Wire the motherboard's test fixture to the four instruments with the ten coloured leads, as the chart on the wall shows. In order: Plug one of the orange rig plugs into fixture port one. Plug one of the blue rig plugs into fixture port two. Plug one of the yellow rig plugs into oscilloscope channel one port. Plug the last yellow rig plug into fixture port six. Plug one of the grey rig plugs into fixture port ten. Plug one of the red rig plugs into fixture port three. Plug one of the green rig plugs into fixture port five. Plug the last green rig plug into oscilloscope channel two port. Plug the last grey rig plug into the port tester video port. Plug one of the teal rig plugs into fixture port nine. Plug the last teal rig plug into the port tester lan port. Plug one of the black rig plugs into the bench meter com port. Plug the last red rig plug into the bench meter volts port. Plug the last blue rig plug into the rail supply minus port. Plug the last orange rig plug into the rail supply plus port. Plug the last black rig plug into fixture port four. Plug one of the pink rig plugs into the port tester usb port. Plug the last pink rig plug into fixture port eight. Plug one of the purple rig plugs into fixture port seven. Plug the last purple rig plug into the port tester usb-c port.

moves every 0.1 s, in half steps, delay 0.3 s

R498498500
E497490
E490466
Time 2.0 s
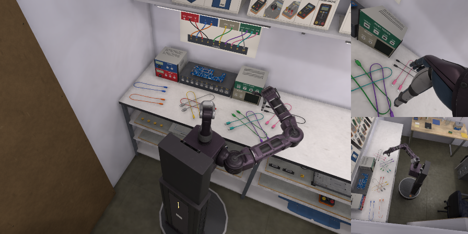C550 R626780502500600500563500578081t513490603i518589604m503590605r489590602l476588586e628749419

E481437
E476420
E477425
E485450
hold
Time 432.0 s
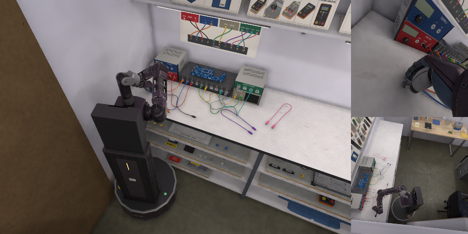C550 R433833602501599517584490554015t514527604i517554605m503554605r490555602l476556591e463753559

R513502479t497496501e505488497
R510502482t496496501
Rt496496501
hold
hold
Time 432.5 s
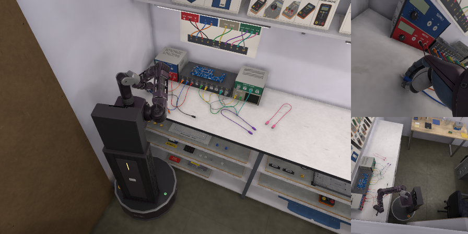C550 R436833598501598517584490554016t514526604i517554605m503554605r490555602l476556591e466751558

Rt496496500
Rt498504500i500494500m500496500r500495500l500495500
R500504497500498500500t499505500
Ri500494500m500496500r500495500l500495500
R503504500t499506499i500493499m500495500r500495500l501495500
Rt499501499i500499499r500495500l500495500
Rt499503499i500497499m500500499r500494500l500494500
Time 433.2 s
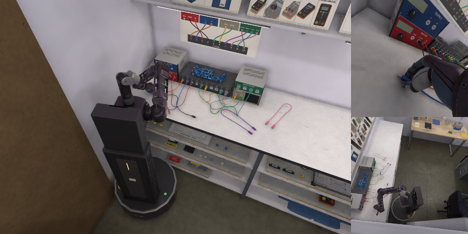C550 R437832596501599517583490554012t514527605i517550606m503551605r490551602l476552592e466750558

Rt500513496i500493498m500499499
Rt501523492i499488496m500497498
Rt502528488i499485494m500494498
hold
hold
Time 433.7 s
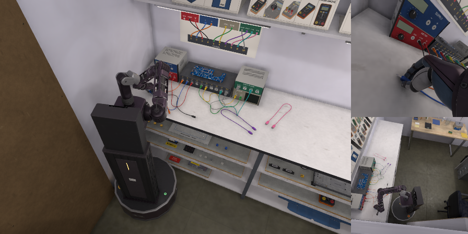C550 R437833596501599517583490555009t514527605i518548606m503549605r490544603l477545592e466750558

R503484500t502526488i498484493m501494497r500498499
R504462501500502500500l500499500
R512434505496508504500t502526488e514446478
R520418507489520512500e512422465
R533410514483538528500e530424460
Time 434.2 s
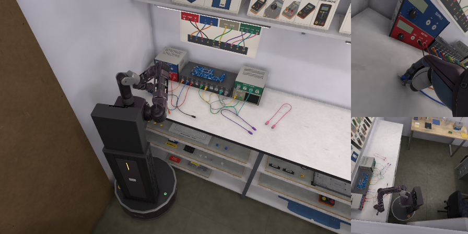C550 R437832596501599517583490555007t514529604i519548606m503549605r489544603l477544592e466750558

R545412519478554539500e547440462
R552424520479560548500e566468471
R552436520483562552500e577492477
R552450520490564553500e577502477
R552460520496564553500e569498474
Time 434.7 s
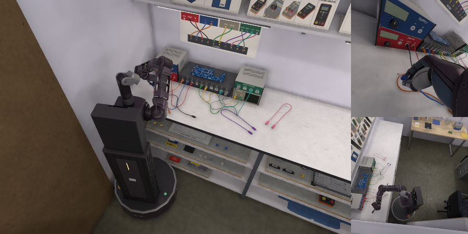C550 R443813599488599509594509534006t514530604i517548606m503549605r489543602l477543592e473735550

R549468520503564554500e572502471
R549478520508564551500
R544496520512556543500
R537508522512544535500
R524520521508528521500
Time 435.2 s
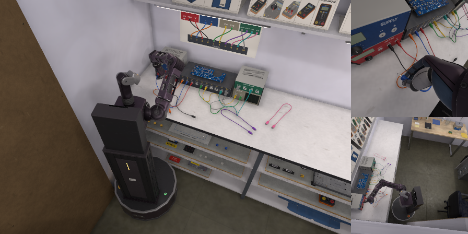C550 R455801604451585520583552482006t514530604i517548606m503549605r489543602l477543592e490734544

R515524519
R506518511
hold
hold
hold
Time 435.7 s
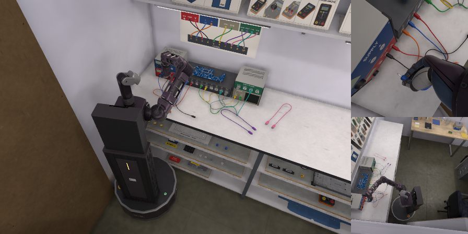C550 R463802610442569543559573464006t514530604i517548606m503549605r489543602l477543592e502739541

R499498499501500501500
R499498501
R504498514
R510498528501498499500
R514498542501496499500
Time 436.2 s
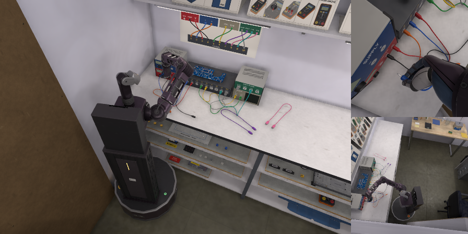C550 R464803611441568544558573464006t514530604i517548606m503549605r489543602l477543592e502740541

R517498547501496499500
R517498544501498499500
R513498536
R508496524503500500500
R505498515
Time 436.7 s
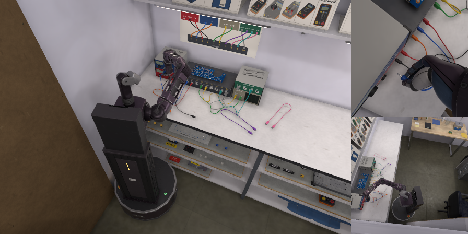C550 R468803619441568542560573466006t514530604i517548606m503549605r489543602l477543592e499744545

R503498508
R502500507
R502500504
R503500505
hold
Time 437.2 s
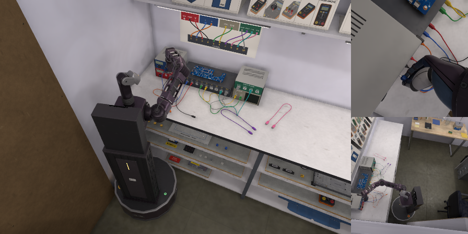C550 R470803625441568543560573467006t514530604i517549606m503549605r489543602l477543592e497747548

hold
hold
R502500504t504533483i499480491m500491496
R503500508t504534482i499479490
R506498514t504534481
R507498517i499478490m501490496
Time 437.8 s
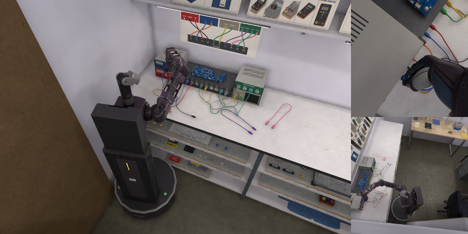C550 R470803625441568543560573467007t513530604i517548606m503549605r489544603l477543592e496748549

R507500517
R507500517
R508500518
R508498518t506534481i499477489r501494497
hold
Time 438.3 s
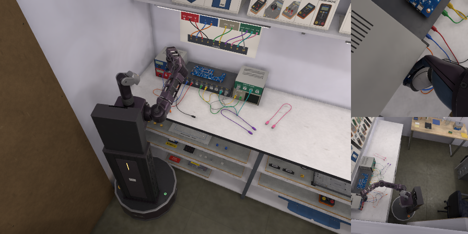C550 R471803627440568543560573467006t512531604i517549606m502550606r489545603l477543592e494750550

R503498511
hold
hold
R500500503t506530485i499480491m501491495r502496498l500501501
R497500497t503512495i500494497m501500498r501506500l498510502
R497500495t501491500i500511499m500508499r500513500l499518501
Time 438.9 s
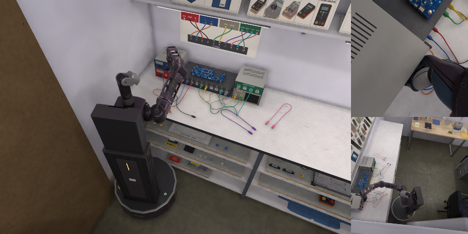C550 R472803628440568542560573467006t511531604i517549606m502550606r488545603l477543592e493751551

R495498493t500482501i500514500m501512500r500516500l500519500
R497496492t500480500i500517499m501515500l501512499
R497492489t500486500i500510499m501509500r501510499l501507499
R499484486t500496500i500504499m500504500l501505499
R500478482
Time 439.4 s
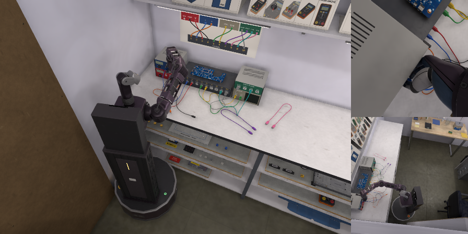C550 R472803628441568543560573467020t512524604i518557606m503557605r489556603l475559593e495750550

R498470472i500499500r500501500
R491468459499498499500e520464472
R494464441497486495500e525456463
R502464426495468488500
R517474421493446481500
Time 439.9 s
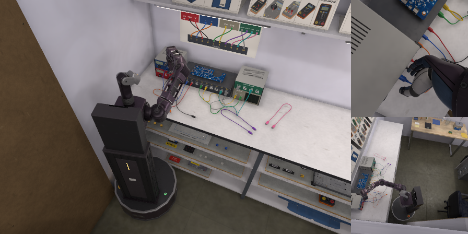C550 R472799624441568543560573467041t512512605i518566605m503566605r490566602l477568592e498746547

R527484425493428472500
R535498434495418466500e522476466
R538504443498416466500e519472464
R541508445504416466500e527480457
R541512448508416467500e540492453
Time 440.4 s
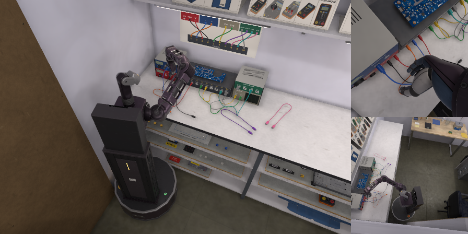C550 R474793607439577521576564486041t512513605i518566605m503566605r490566602l477568592e505738537

R543514450514416470500e552504445
R543516452517416472500e563518438
R543518452523416475500e570532428
R540518455524418479500e575550422
R535516461525428484500e571566424
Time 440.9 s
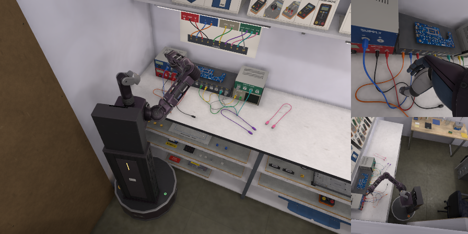C550 R485796593462592488579539547040t512513605i518566605m503566605r490566602l477568592e513734526

R529514467521442489500e559566432
R523512475515458495500e541554445
R516508482510472498500e528540460
R508504491e516524476
R503500497501496499500e507510490
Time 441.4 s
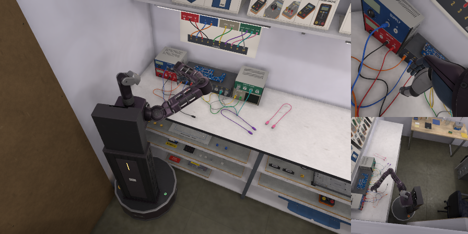C550 R495801582486598490538515591040t512513605i518566605m503566605r490566602l477568592e530746508

hold
hold
hold
R497494500
R497486500e501490499
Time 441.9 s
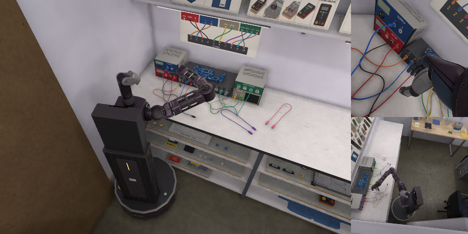C550 R498802580488599493526510596040t512513605i518566605m503566605r490566602l477568592e533752503

R497476500e501478499
R499466499e503466497
R499456499e503458497
R499446499e501452499
R497440500e500448497
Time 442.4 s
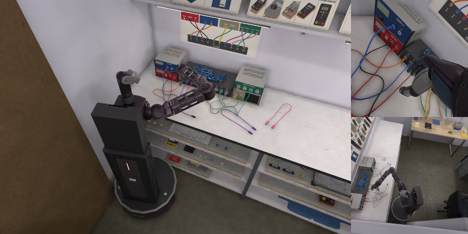C550 R498799580488599493526510596040t512513605i518566605m503566605r490566602l477568592e533749503

R497444500e500452497
R497452500e500456497
R497458500e501462499
R499460499e501462499
R499460499e503460497
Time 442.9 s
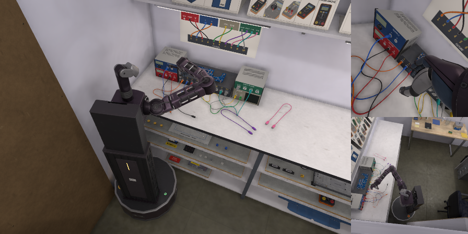C550 R498785580488599493526510596040t512513605i518566605m503566605r490566602l477568592e533738503

R499458499e501456499
R497452500e501454499
R497450500e501454499
R497450500e500454497
R499460499e500460497
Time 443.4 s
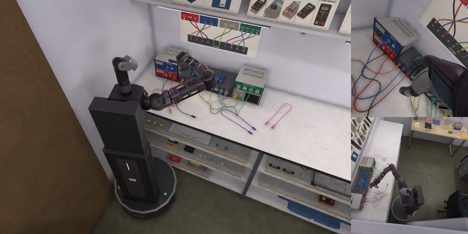C550 R498775580488599493526510596040t512513605i518566605m503566605r490566602l477568592e533727503

R499462499e501464499
R497458500e503460497
R497456500e501456499
R496456499e501456499
R496454499e501456499
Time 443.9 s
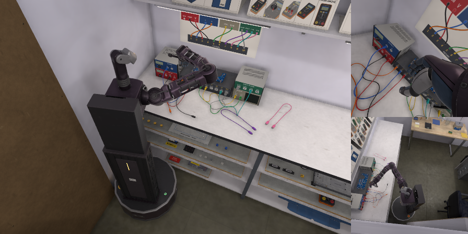C550 R498766580488599493526510596040t512513605i518566605m503566605r490566602l477568592e533717503

R499452499e501454496
R499454499e501458496
R497456500e501460499
R497456500e501460499
R497458500e501458499
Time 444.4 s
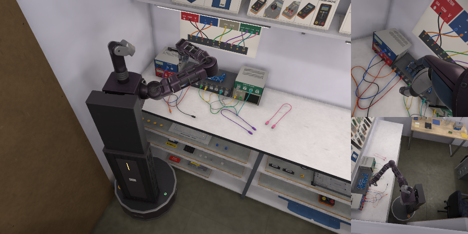C550 R498753580488599493526510596040t512513605i518566605m503566605r490566602l477568592e533706503

R497458500e501458499
R497462500e501458499
R499466499e503460497
R499476499e503472497
Re503486497
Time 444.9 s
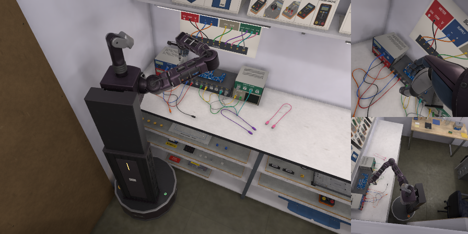C550 R498743580488599493526510596040t512513605i518566605m503566605r490566602l477568592e533695503

R497496500
hold
hold
B500500502
B499498511
B497496526
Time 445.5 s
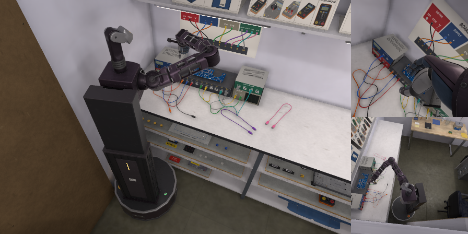C550 R498739580488599493526510596040t512513605i518566605m503566605r490566602l477568592e533689503

B495494541
B494492554
B494490564
B493489570
B493489572
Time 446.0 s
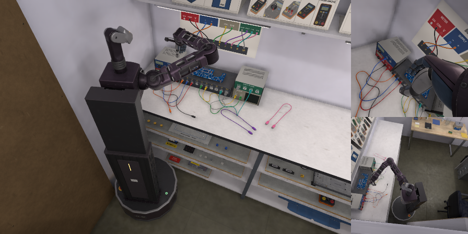C550 R492739584489599492519510598040t512513605i518566605m503566605r490566602l477568592e532689510

B493489569
B494490561
B495492550
B496495537
B498497522
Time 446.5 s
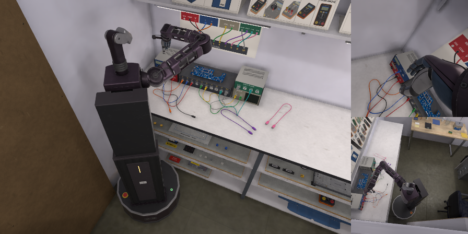C550 R467739595491599489494510599040t512513605i518566605m503566605r490566602l477568592e525689533

hold
hold
hold
hold
hold
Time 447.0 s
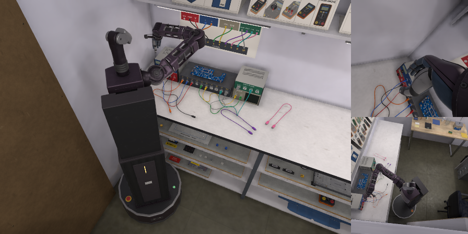C550 R455739598492599488483510598040t512513605i518566605m503566605r490566602l477568592e519689543

R490512491503494501500t500505500i500496500m500495500r500495500l500496500
R480528484508488508500
R479548476518482523500t500501500i500500501m501500500l500496500
R484564468529478538500t501509498i500496499m500498499
R491582454538470543500t500502500i500498500m500499500
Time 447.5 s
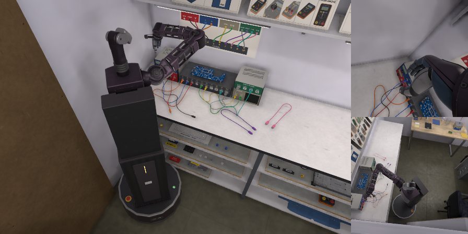C550 R455740597492599489482510598039t512513605i518565605m503565605r490565602l477567592e520689543

R495594443541466541500t501508499i500496500m500497500
R498596440537462530500t500497501i500500501m500499501
R504586442529460516500
R507578449525460507500
R508564457518466501500
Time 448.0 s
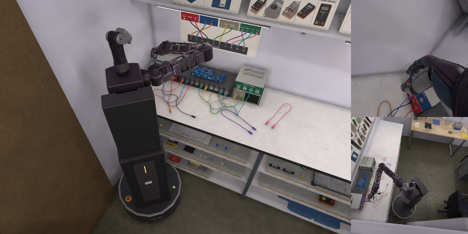C550 R451756590467594509463478590028t513521604i518560605m503561605r490561602l477563592e531707532

R509550466510472498500
R508532477507478497500
R506526482507480497500
R506526482507482495500
R506528484507482495500e501510493
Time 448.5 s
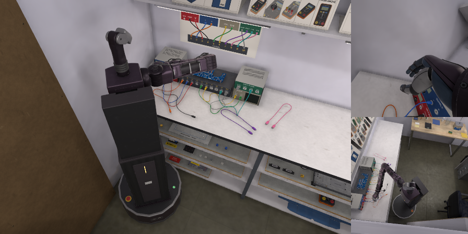C550 R452773579457589515442460571030t513518605i518561606m503560606r490561602l477563592e535715524

R507526482507482497500
R506526482506482498500
R508528479507478497500e497506499
R519554464511456489500e495512504
R535582444513432479500e492522508
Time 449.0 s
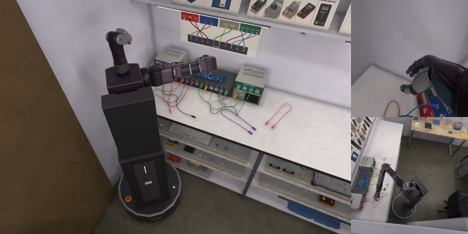C550 R454780574458590512429459557030t513518605i518561606m503560606r490561602l477563592e535717522

R546600430510420472500e490530513
R551602426505422470500
R554602427499428468500
R554598433496438465500
R548588445491456469500
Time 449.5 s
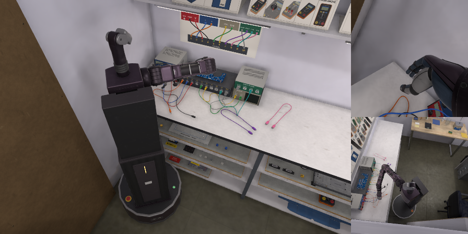C550 R461795563465593504408465519030t513518605i518561606m503560606r490561602l477563592e534721524

R540576457490474476500
R525560472489494485500
R513544484492504491500
R503526492494506496500
R501510497
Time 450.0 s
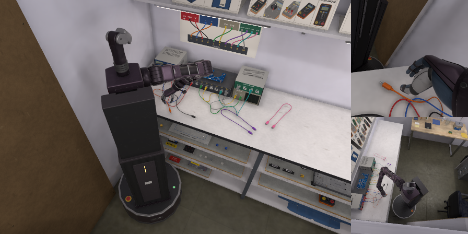C550 R474818548489599488404487476030t513518605i518561606m503560606r490561602l477563592e530729529

hold
hold
hold
hold
R496498502
hold
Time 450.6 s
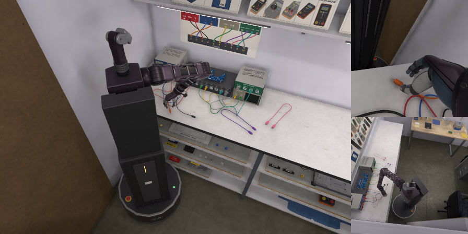C550 R476824545493598484403489479030t513518605i518561606m503560606r490561602l477563592e528733530

hold
R498500501
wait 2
R499508494500496500500t500506500i500494500m500494500r500495500l500495500
R502518488500494500500
R501528487500494500500t500506500i500493500m500494500l500495500
R500532489500494500500t500505500i500493500m500494500r500495500l500495500
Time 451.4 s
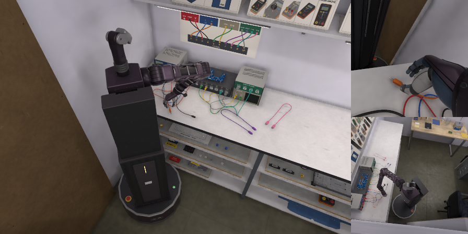C550 R476824546493598484403489479030t513518605i518560606m503560606r490561602l477563592e528733530

R499532494t500505500i500493500m500494500l500495500
R500524496t500505499i500493499m500494499r500495500l500495500
R499514498t500506499i500493499m500494499r500495500l500495500
R499508498t500501500i500499500r500495500l500495500
Rt501510497i500494498m500498499r500491500l500492500
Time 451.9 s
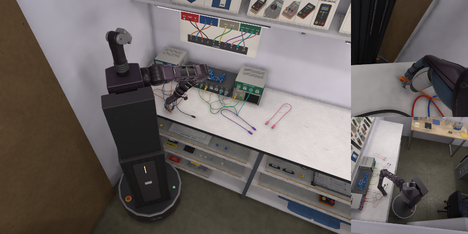C550 R476831544493598484404489474011t513527605i518550606m503550606r490553602l477554592e526737531

Rt502519493i499490496m500496498
Rt503526489i499486494m500494497
Ri499485494m500493497l500497500
Rr500498500
Rt502525489m501492497
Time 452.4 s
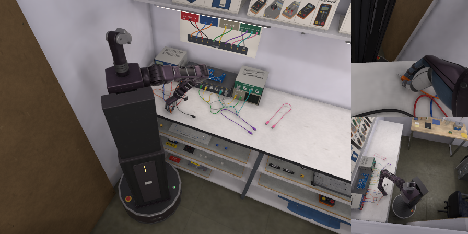C550 R476833543493598484404489474007t513528604i518548606m503548605r490544602l477545592e525738531

Rt502526489i497485494r500497499
hold
hold
R498482501i498484493m500491496l500499500
R497460508499498498500
R493438525502484495500
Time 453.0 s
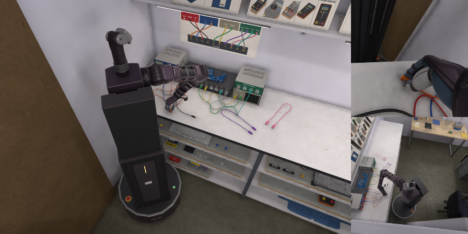C550 R476833543493598484404489474006t513529604i518548606m503548606r489543603l477543592e526738531

R489426540504468494500
R487426556506444489500
R486432565509426485500
R484444570513416484500
R484452570514414487500
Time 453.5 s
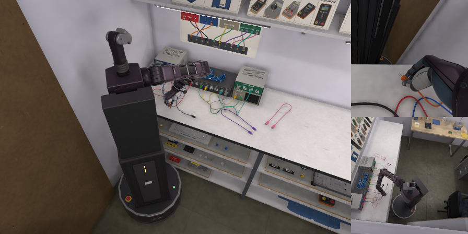C550 R476820549498599485408492460006t514529604i516548606m502547606r489542602l477542592e527733533

R485458567515414489500e443478570
R487462566518414490500e438454574
R488464568521412493500e438438570
R490468567520414496500e439434561
R491472567519414498500e446436547
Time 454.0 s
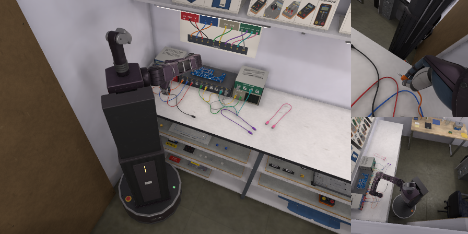C550 R473808566514599502456508411006t514529604i516549606m502547606r489542602l477542592e517730547

R493474566520414500500e456446534
R494478568519414505500e475464517
R496482567518416507500e490478507
R499488570515416511500e500484500
R499494570516416513500e506492498
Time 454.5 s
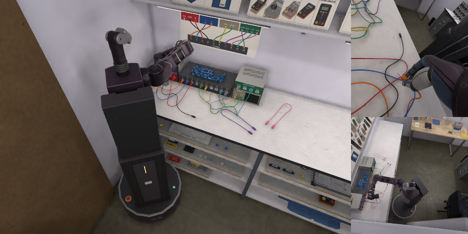C550 R471801584504596527527525407006t514529604i516549606m502547606r489542602l477542592e503715561

R501502565512426512500
R502508556509440511500
R503516542505464507500
R504522529503484503500
R502516514
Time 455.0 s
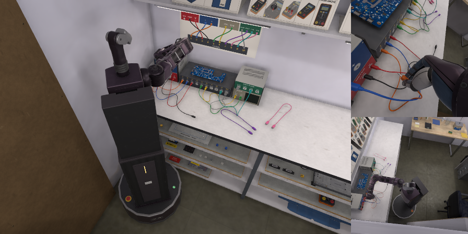C550 R471799601474591532575540447006t514529604i516549606m502547606r489542602l477542592e502712562

R500506504
hold
hold
hold
hold
hold
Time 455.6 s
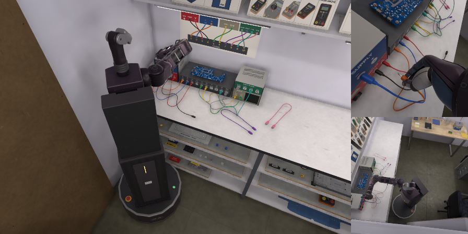C550 R472803607469590530580542457006t514529604i516549606m502547606r489541602l477542592e501715562

R498500496
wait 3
R505496513502498499500
R511496530504498498500
R515496546506496498500
R517496549
R515496546504498498500
R514498538
